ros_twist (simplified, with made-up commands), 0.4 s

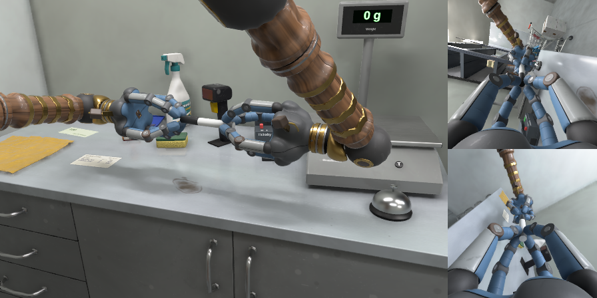R 775 14 179, -1 100 1, 97 0 25, 12, tips 0 -15 178, 16 1 178, -1 17 178, -15 0 178. L 773 154 178, 1 -100 0, -86 -1 -51, 15, tips 0 18 178, 17 0 178, 0 -17 178, -17 0 177. Camera 82 -337 430, 82 44 -36, 46 -89 -3

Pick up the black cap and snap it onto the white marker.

right_twist: {linear: {x: 0.006, y: -0.021, z: -0.015}, angular: {x: -0.10, y: -0.06, z: 0.00}}
right_gripper: {position: 0.000}
right_thumb: {thumb_x: 0.000, thumb_y: -0.012, thumb_z: 0.009}
right_index: {index_x: 0.016, index_y: 0.000, index_z: 0.014}
right_middle: {middle_x: 0.000, middle_y: 0.016, middle_z: 0.013}
right_ring: {ring_x: -0.016, ring_y: 0.002, ring_z: 0.014}
left_twist: {linear: {x: -0.001, y: 0.081, z: -0.001}, angular: {x: 0.07, y: 0.01, z: 0.07}}
left_gripper: {position: 0.051}
left_thumb: {thumb_x: 0.000, thumb_y: 0.019, thumb_z: -0.001}
left_index: {index_x: 0.019, index_y: 0.000, index_z: 0.000}
left_middle: {middle_x: 0.000, middle_y: -0.021, middle_z: -0.001}
left_ring: {ring_x: -0.019, ring_y: -0.001, ring_z: 0.002}
